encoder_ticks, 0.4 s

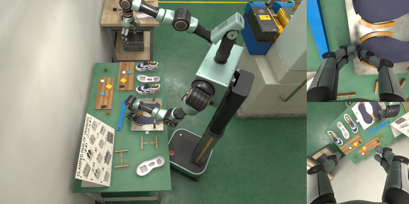R joints 112 -20 0 8 -111 -65, 626 -15 1467, -1 0 -100, 5 100 0, 83, tips 0 -51 145, 12 49 147, -12 49 147. L joints 15 -1 73 -1 -87 23, 499 228 896, 0 0 -100, -92 -38 0, 11, tips 0 15 145, 12 -13 145, -12 -13 146. Torso joints 928. Base. Camera 19 848 2323, 24 -49 -84, -88 -47 2
3324,1815,2050,2139,784,1308,83,0,-51,145,12,49,147,-12,49,147,2217,2033,2873,2033,1057,2307,11,0,15,145,12,-13,145,-12,-13,146,928,0,0,2048

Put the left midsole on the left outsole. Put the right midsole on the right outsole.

3319,1819,2054,2136,787,1315,83,0,-51,146,12,50,147,-12,50,147,2214,2033,2888,2032,1045,2301,15,0,16,145,12,-16,147,-12,-16,147,928,0,0,2048
